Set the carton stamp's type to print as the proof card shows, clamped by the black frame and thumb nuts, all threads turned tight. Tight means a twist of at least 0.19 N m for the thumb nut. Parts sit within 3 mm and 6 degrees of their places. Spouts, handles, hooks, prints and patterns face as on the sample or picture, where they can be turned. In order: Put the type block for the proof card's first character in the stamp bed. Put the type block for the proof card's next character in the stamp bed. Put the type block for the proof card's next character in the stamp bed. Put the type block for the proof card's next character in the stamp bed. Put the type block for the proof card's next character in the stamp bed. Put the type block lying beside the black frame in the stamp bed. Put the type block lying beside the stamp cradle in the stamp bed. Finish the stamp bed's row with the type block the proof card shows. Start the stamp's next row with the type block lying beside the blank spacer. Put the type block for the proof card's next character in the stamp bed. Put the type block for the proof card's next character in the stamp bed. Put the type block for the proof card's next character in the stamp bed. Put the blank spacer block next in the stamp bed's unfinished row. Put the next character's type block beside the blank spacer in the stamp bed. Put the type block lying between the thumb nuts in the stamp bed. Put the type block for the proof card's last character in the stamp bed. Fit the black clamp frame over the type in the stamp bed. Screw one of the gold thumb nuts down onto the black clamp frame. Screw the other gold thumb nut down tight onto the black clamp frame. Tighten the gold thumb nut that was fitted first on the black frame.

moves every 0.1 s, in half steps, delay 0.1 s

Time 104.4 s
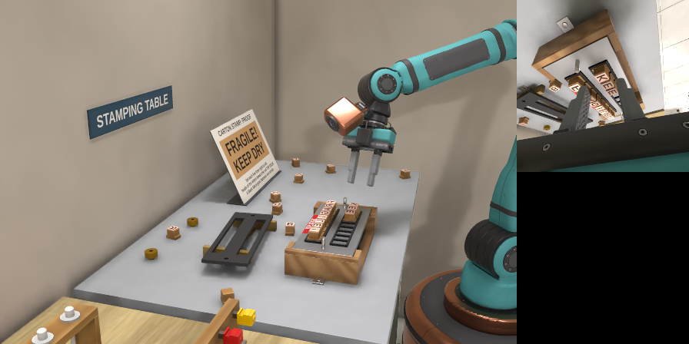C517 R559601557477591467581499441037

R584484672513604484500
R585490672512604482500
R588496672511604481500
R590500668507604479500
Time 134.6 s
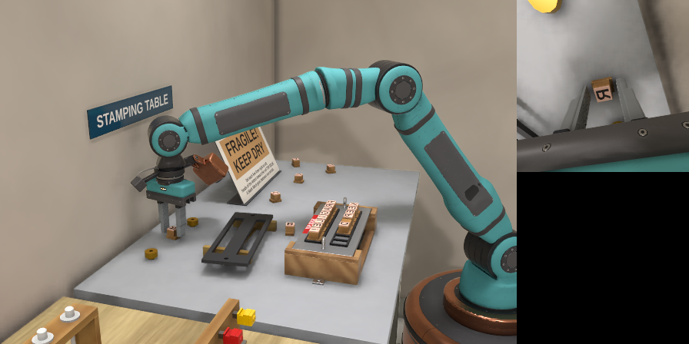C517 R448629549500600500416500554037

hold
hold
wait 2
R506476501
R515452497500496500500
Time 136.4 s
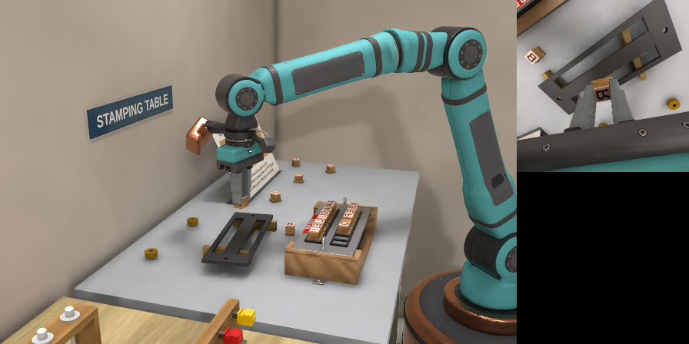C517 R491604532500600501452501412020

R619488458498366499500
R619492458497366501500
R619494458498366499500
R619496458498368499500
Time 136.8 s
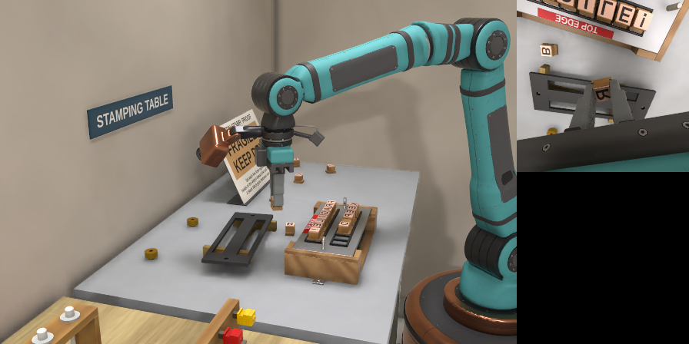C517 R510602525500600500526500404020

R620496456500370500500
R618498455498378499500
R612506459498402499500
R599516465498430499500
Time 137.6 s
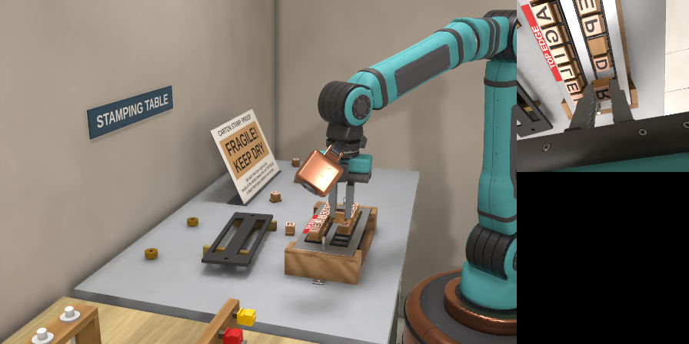C517 R541606514500600500594500467020

hold
hold
hold
R502510501
R502524501
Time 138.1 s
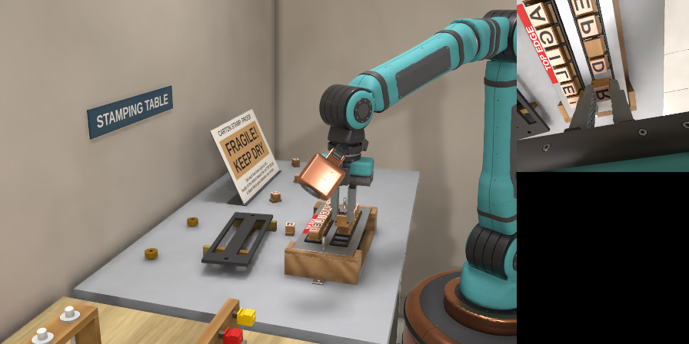C517 R541607514500600500594500467020

R502534501
R502536501
R504530502
R502522501
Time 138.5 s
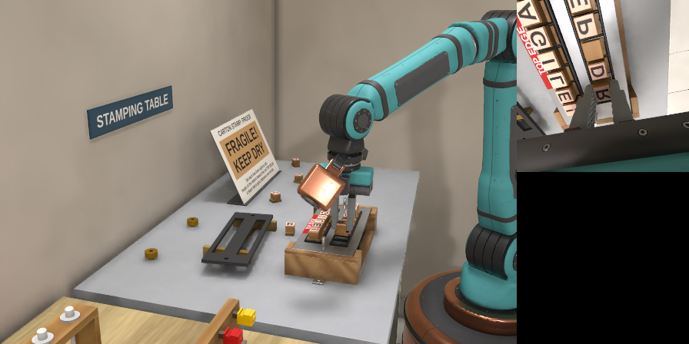C517 R541613514500600500594500467020

R501512503
R501508503500500500517
hold
hold
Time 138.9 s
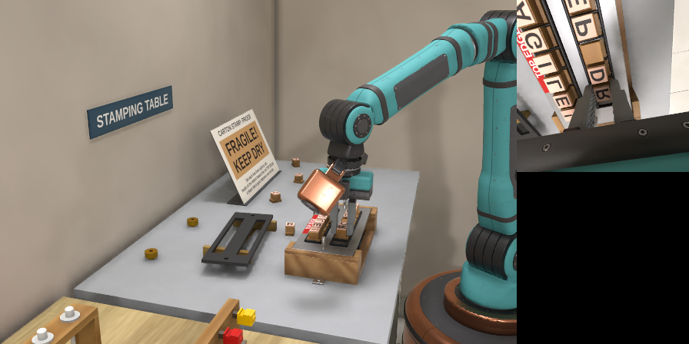C517 R541615514500600500594500467032

hold
hold
hold
R503478504
R501456510500502500500
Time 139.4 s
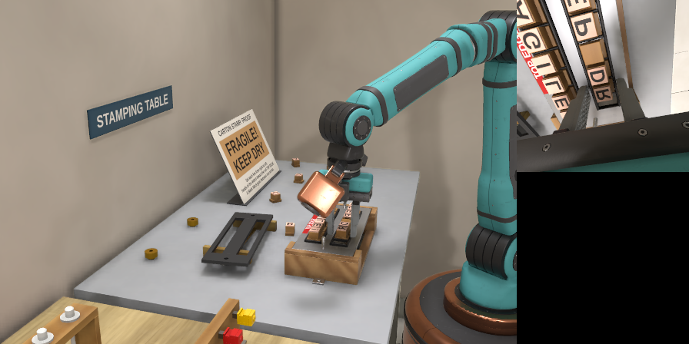C517 R541616514500600500594500467037

R501430535500508500500
R498420565500518500500
R496434607500538500500
R494458640500562500500
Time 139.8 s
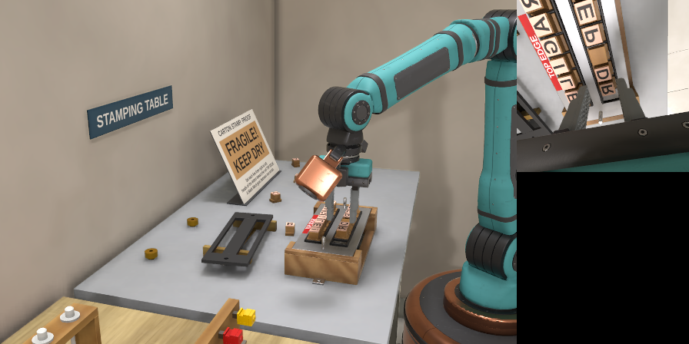C517 R541607518500600500593500464037

R494478661500588500500
R493490670502606501500
R494496673502618501500
R493498674502624501500
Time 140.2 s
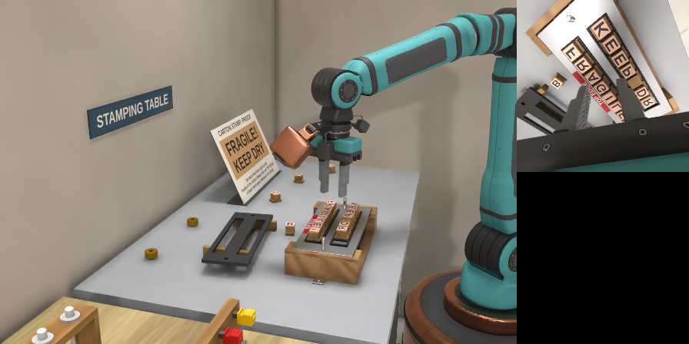C517 R540602542500600499570499428037

R492500676502626501500
R492500676502626501500
R492502676503626499500
R493502674503626499500
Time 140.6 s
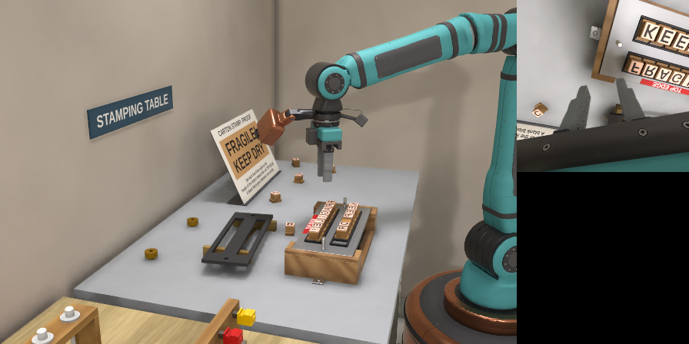C517 R538602570500600499507499400037

R493500674503626499500
R491502673503626499500
R491504675503628499500
R491506675503628499500
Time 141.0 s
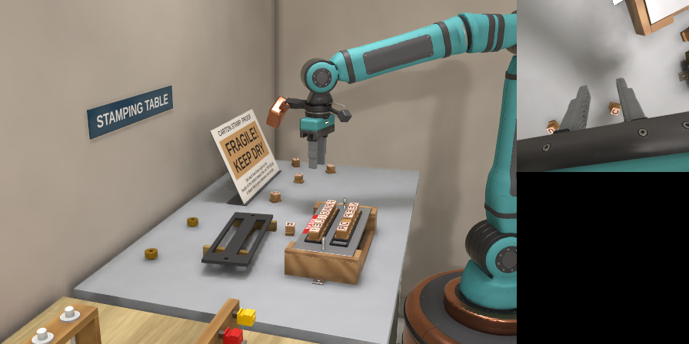C517 R537602598500600499439499420037

R492506676503626499500
R493506674503626499500
R493508674503626499500
R491510673503626499500
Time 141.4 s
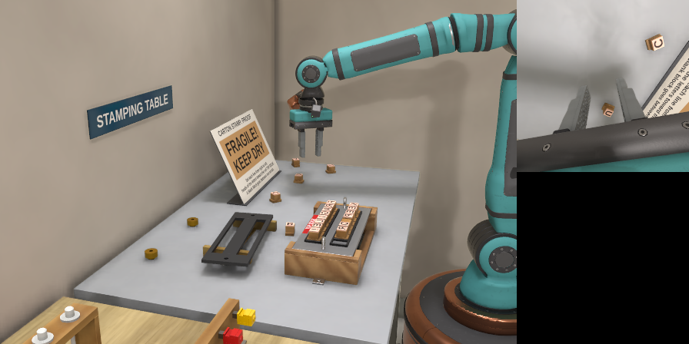C517 R535603626500600499402499480037

R491514675503626499500
R491514675503626499500
R493518674501626498500
R494522673501622498500
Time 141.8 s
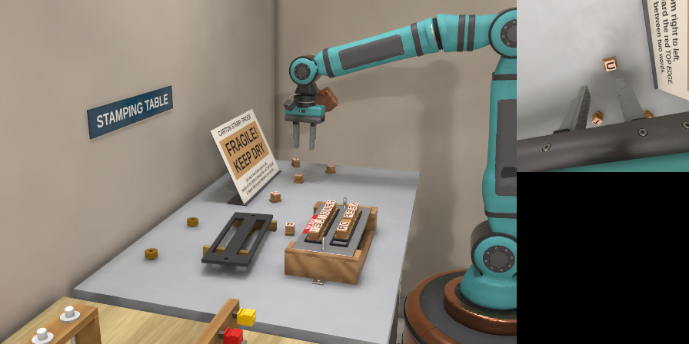C517 R533605654499600499413500549037

R493530667501606498500
R493538658501586498500
R494546636503558499500
R496550607503536499500
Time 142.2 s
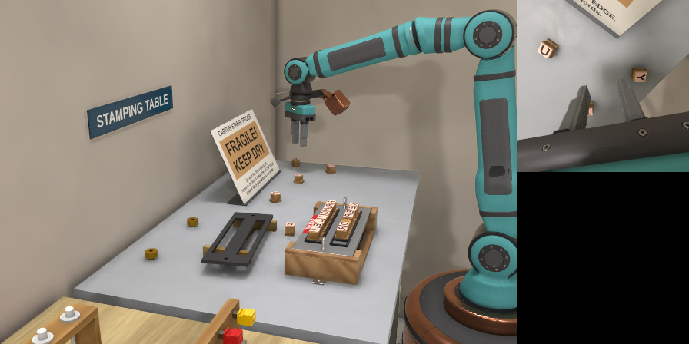C517 R532610681500600499458501591037

R498546570
R499538538
R500522516
hold
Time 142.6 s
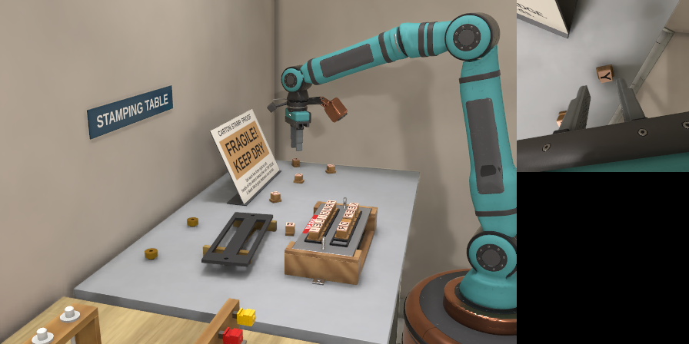C517 R531618696500600500473500596037

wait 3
R501498498
hold
R500498496
hold
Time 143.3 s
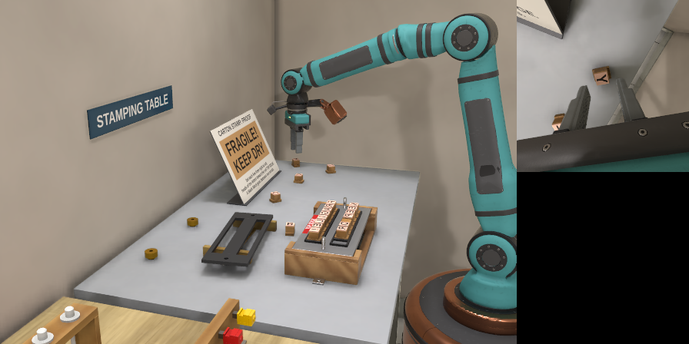C517 R531619697500600500473500596037

R500498496
hold
hold
R501516498500502500500
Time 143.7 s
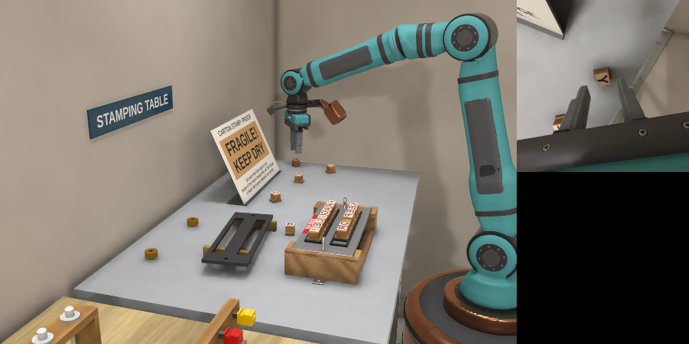C517 R531619696500600500473500596037

R501532498500504500500
R501548498
R502550496
R502538496
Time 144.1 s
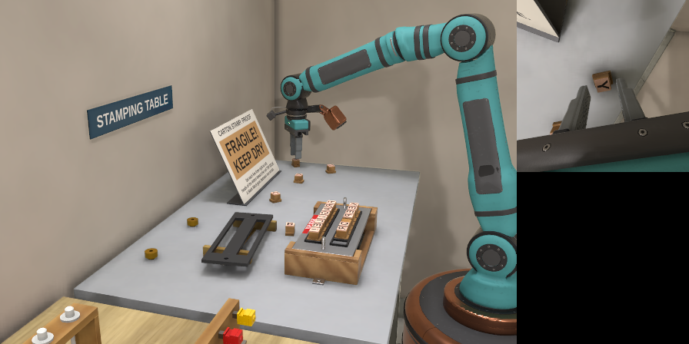C517 R531625696500600500474500597037

R502524496
hold
hold
hold
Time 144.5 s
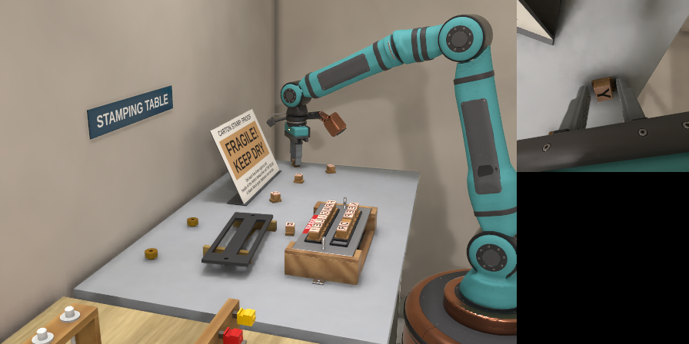C517 R531629696500600500475500597037

R501498498500500500477
hold
hold
hold
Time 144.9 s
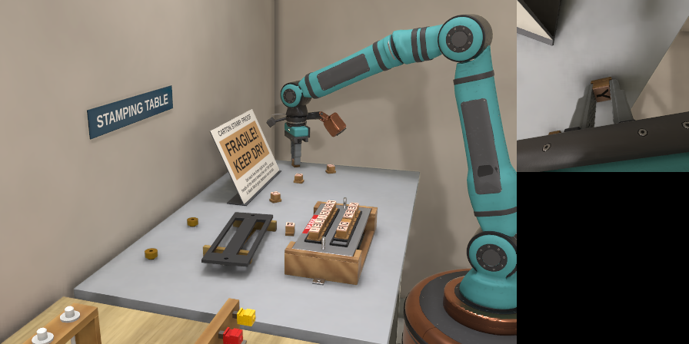C517 R531629696500600500475500597020

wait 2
R501478494
R502456483
R504426452500498500500
R506410414500494500500
R506412378500488500500
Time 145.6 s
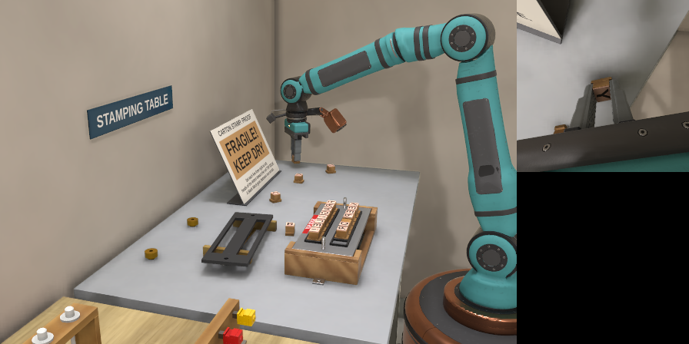C517 R531624694500600500474500597020

R507424353499484502500
R508442340499478502500
R510454332499474502500
R510464328498472499500
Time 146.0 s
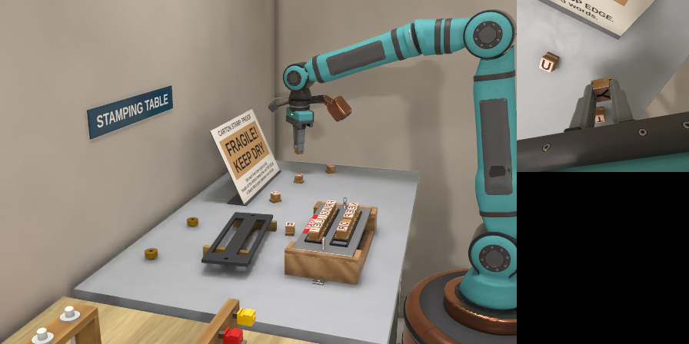C517 R532611672500600501467499594020

R511472326498470499500
R509476325498470499500
R509482327497470501500
R509482325497470501500
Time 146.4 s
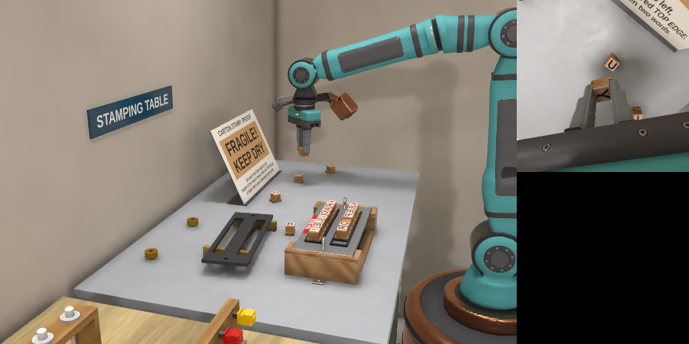C517 R533606645500600501452499588020

R509486325497470501500
R509488325498470499500
R509490325498470499500
R509492325498470499500
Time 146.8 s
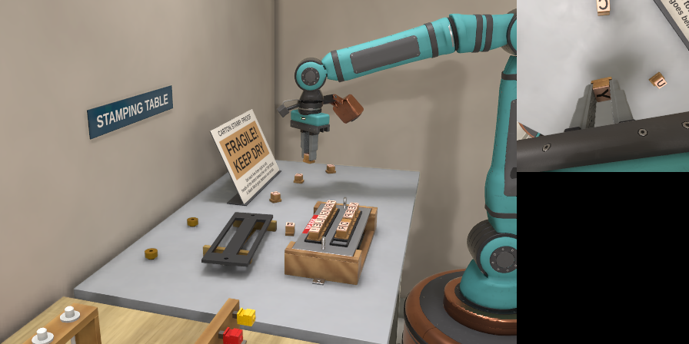C517 R534604616500600501438499579020

R509492325497468501500
R509494325497470501500
R508494324497470501500
R508496324497470501500
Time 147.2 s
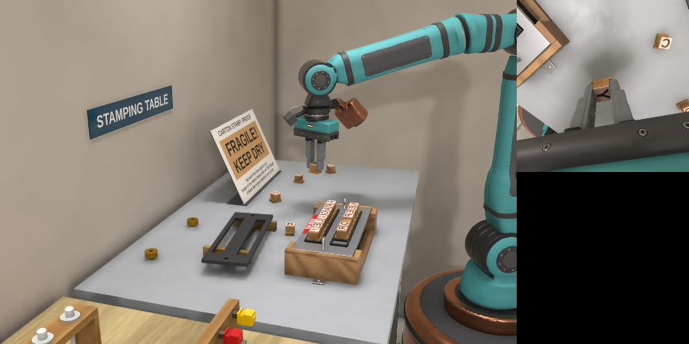C517 R536603588500600501426499567020

R508496324497470501500
R509498325498470499500
R509498325498470499500
R508498324498470499500
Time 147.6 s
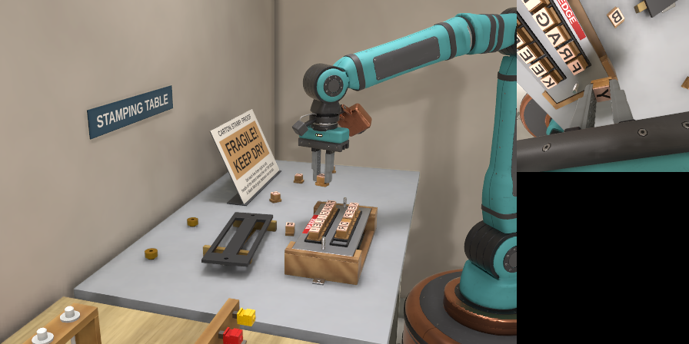C517 R537602560500600501416499554020

R509500327497470501500
R508500328497474501500
R509504334497478501500
R506510353498486499500
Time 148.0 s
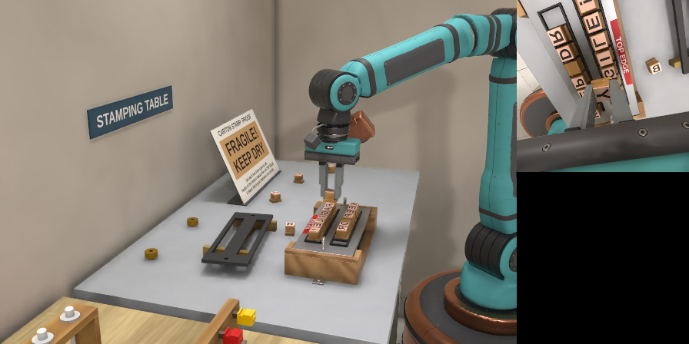C517 R538602532500600501408499540020

R506518378498490499500
R504524418
R504526452
R503518479
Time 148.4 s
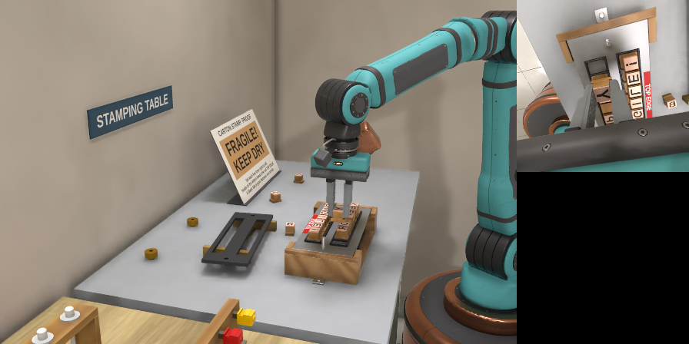C517 R539605510500600501406500533020

hold
hold
hold
R501498503
hold
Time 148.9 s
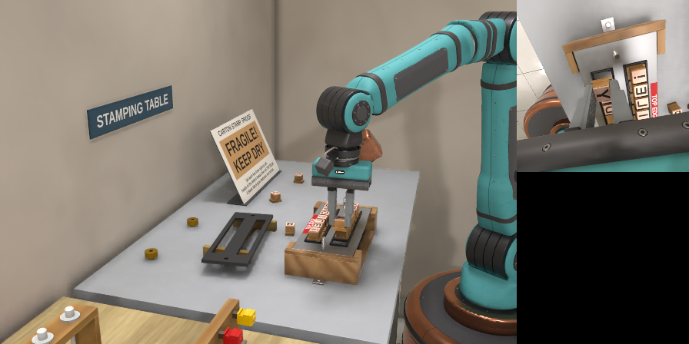C517 R539607507500600500406500533020

hold
R502498505
hold
hold
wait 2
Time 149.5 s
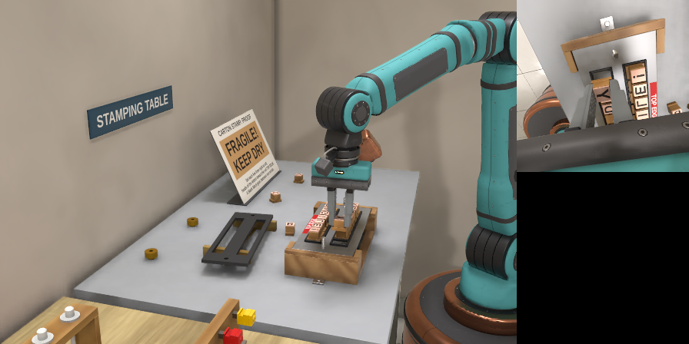C517 R539608508500600500406500533020

R504510502
R504524502
R504534502
R502534501
R503528504
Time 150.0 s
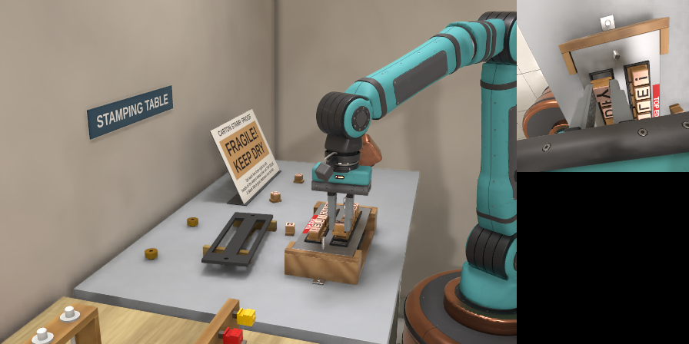C517 R539611508500600500406500533020

R503522504
R501514503
R502506501500500500517
hold
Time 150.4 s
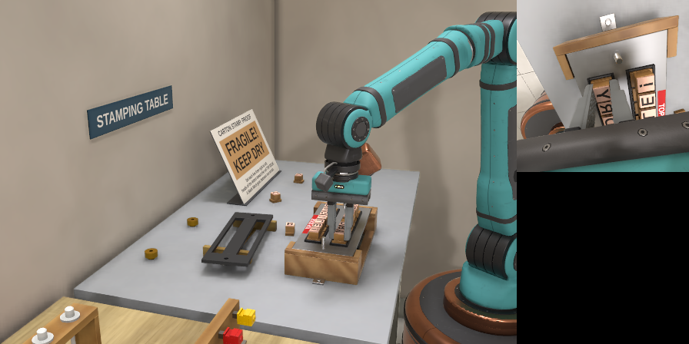C517 R539615508500600500406500533020

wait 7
R502496501
hold
hold
R501476503
R496452507
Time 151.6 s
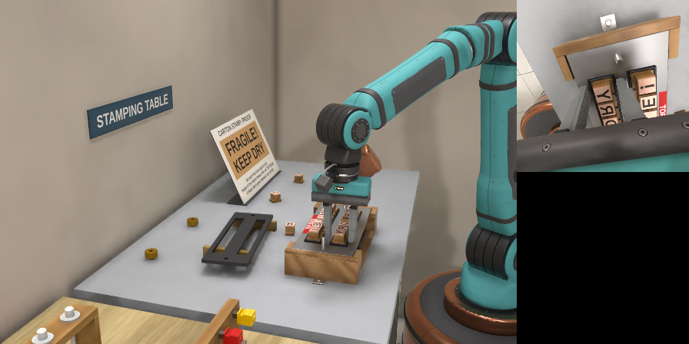C517 R539616508500600500406500533037

R477420517499498502500
R454404534499496502540
R416416557500494500540
R387442577500492500540
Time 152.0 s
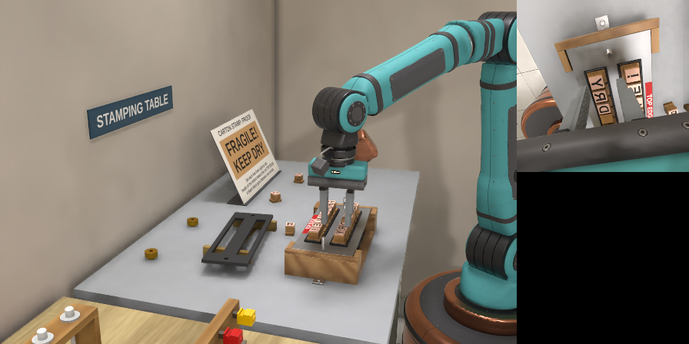C517 R536606510500600500405500532045

R366470591500492500540
R356488596500490500525
R354500600500490500500
R357512597501492503500
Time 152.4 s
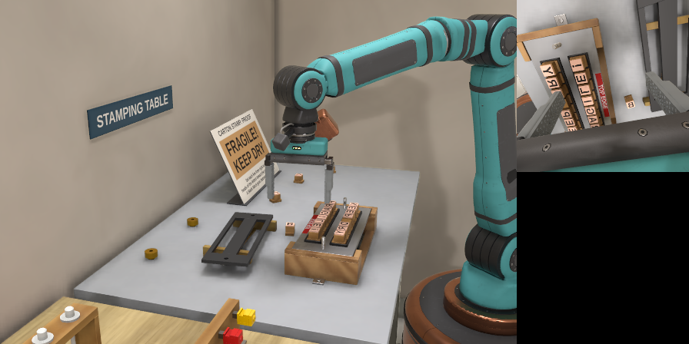C517 R516598523500600500404501527110

R374524588501494503500
R398532574501494503500
R432536549
R461534529
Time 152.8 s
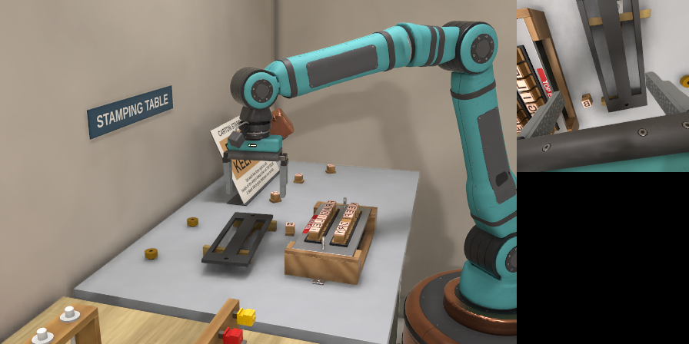C517 R495602537500600500403500523110

R484524512
hold
hold
R501498503
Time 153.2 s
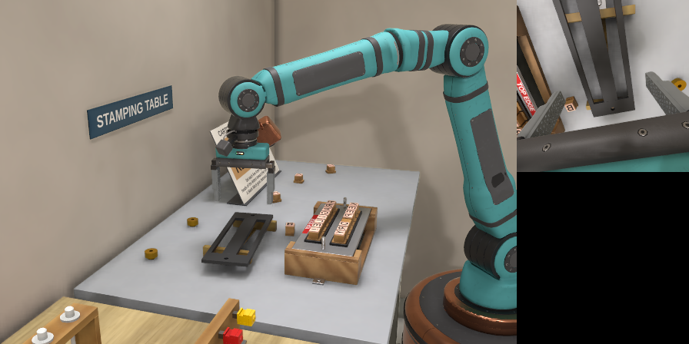C517 R490606540500600500402500522110

hold
hold
R499514486
R496534470
R493560462
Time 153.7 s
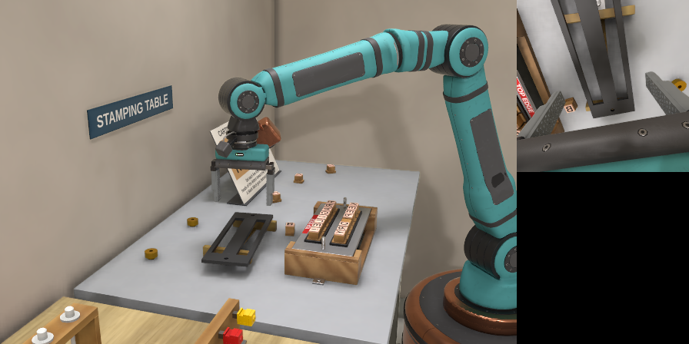C517 R489608539500600500402500522110

R491576466
R496580477500502500500
R499574490
R502554496
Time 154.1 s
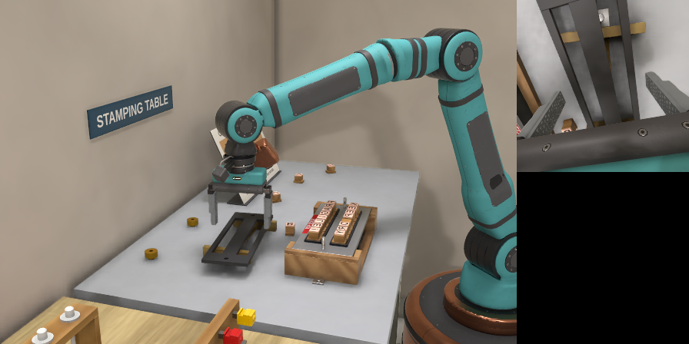C517 R488620534500600500403500522110

R502536501
R502520501
hold
hold
